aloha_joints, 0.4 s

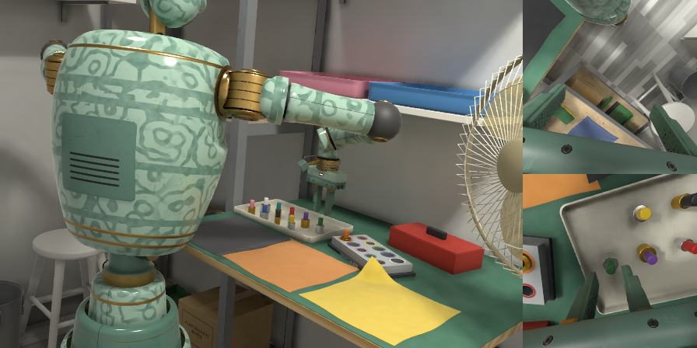R joints 84 71 -95 110 -126 87 -135, 430 -367 76, -1 1 -100, 50 87 1, 31. L joints 108 49 -91 138 132 -108 124, 341 169 232, 0 0 -100, 0 100 0, 110. Torso joints 282. Base. Camera -1096 -669 519, 93 30 -22, 33 -94 8
[1.880, 0.848, -1.596, 2.404, 2.298, -1.891, 2.160, 1.00, 1.473, 1.236, -1.665, 1.915, -2.205, 1.512, -2.348, 0.28, 0.282, 0.000, 0.000, 0.000]

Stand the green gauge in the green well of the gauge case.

[1.882, 0.849, -1.595, 2.404, 2.301, -1.892, 2.160, 1.00, 1.444, 1.203, -1.720, 1.872, -2.203, 1.411, -2.302, 0.28, 0.281, 0.000, 0.000, 0.000]
